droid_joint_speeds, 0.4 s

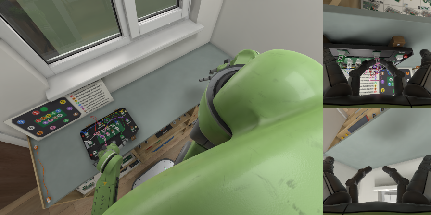R joints 70 -23 79 59 56 -113 -89, 322 -621 209, 44 -24 -87, 48 88 0, 126, tips 18 -98 131, 18 104 128, -18 21 146, -18 -22 147. L joints -36 -50 46 99 0 -84 -23, 382 99 47, 55 8 -83, -8 100 4, 126, tips 18 98 131, 18 -104 128, -18 -10 145, -18 13 147. Torso joints 698. Base. Camera 83 -41 787, 39 -29 -87, -60 -80 0

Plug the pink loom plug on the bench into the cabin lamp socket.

[0.00, 0.00, 0.00, 0.00, 0.00, 0.00, 0.00, 0.00, 0.000, 0.000, 0.000, 0.000, 0.000, 0.000, 0.000, 0.000, 0.000, 0.000, 0.000, 0.000, 0.01, 0.01, -0.02, -0.02, -0.01, 0.03, -0.01, 0.00, 0.000, 0.000, 0.000, 0.000, 0.000, 0.000, 0.000, 0.000, 0.000, 0.000, 0.000, 0.000, 0.000, 0.000, 0.000, 0.000]
